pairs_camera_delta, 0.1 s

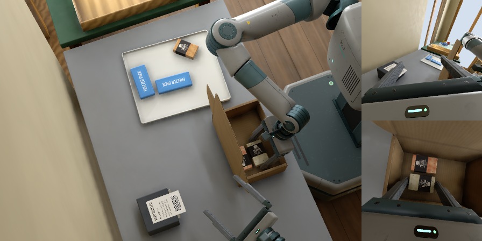R 271 110 1894, -32 44 84, -34 -88 34, 94. L 126 228 1640, -67 -62 41, 63 -77 -12, 128. Base. Camera 1850, -4 -35 -94

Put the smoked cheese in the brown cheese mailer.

R: position x=-1 y=-11 z=-30 | L: position x=+0 y=+0 z=+0 rotation rx=-0.1 ry=+0.0 rz=+0.0 | base forward=+0 left=+0 turn_left=+0.0
